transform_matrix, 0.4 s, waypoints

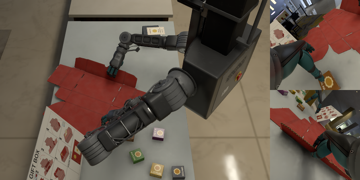R 577 -13 49, 14 23 -96, -33 93 17, 16, tips 14 33 125, 22 65 124, 4 64 123, -14 65 119. L 317 256 84, 0 0 -100, -89 -45 0, 96, tips 15 12 123, 21 -106 124, 4 -106 125, -12 -107 122. Base. Camera -321 872 1416, 41 -49 -77, -76 -65 1
right matrix: -0.932 -0.333 0.141 0.577 -0.296 0.927 0.228 -0.013 -0.207 0.171 -0.963 0.049; gripper: 0.016; thumb: 0.014 0.033 0.125; index: 0.022 0.065 0.124; middle: 0.004 0.064 0.123; ring: -0.014 0.065 0.119
left matrix: 0.447 -0.894 -0.001 0.317 -0.894 -0.447 0.001 0.256 -0.002 0.000 -1.000 0.084; gripper: 0.096; thumb: 0.015 0.012 0.123; index: 0.021 -0.106 0.124; middle: 0.004 -0.106 0.125; ring: -0.012 -0.107 0.122
base: 0.000 0.000 0.000

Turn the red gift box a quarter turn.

right gripper: 0.000; thumb: 0.018 0.054 0.119; index: 0.020 0.044 0.115; middle: 0.004 0.045 0.112; ring: -0.011 0.045 0.110
left index: 0.021 -0.105 0.125
